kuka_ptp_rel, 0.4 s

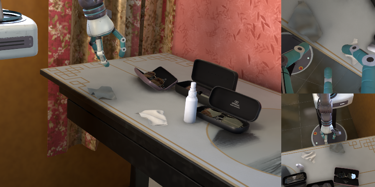R joints 11 36 145 -21 69, 360 -55 142, 34 -6 -94, 15 -98 12, 60, tips 0 -42 123, 29 17 123, -29 17 123. Torso joints 660. Camera -302 -1042 460, 59 74 -34, 80 -60 6

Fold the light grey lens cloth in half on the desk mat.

PTP_REL {A1 -10.59, A2 14.32, A3 0.00, A4 -15.37, A5 -7.30}
GRIP(40.5)
SET_thumb({thumb_x 0.0, thumb_y 11.2, thumb_z 0.0})
SET_index({index_x -1.5, index_y 0.0, index_z 0.1})
SET_middle({middle_x 1.5, middle_y 0.0, middle_z 0.1})
